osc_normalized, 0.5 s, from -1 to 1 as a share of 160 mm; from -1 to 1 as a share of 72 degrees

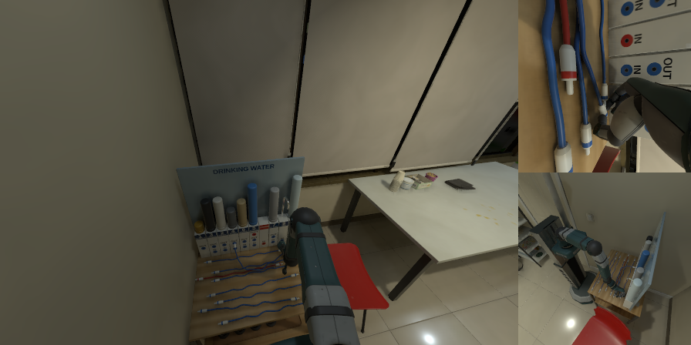R 624 -138 801, 28 -55 -79, 89 46 0, 4, tips 18 33 106, 18 59 108, 7 44 74. Camera 28 156 1775, 83 -16 -54, -19 -98 0

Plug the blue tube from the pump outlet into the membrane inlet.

[-0.006, -0.090, 0.002, 0.001, 0.000, -0.022, 1.00, 0.004, 0.020, -0.007, 0.008, -0.020, -0.012, 0.000, 0.001, -0.022]
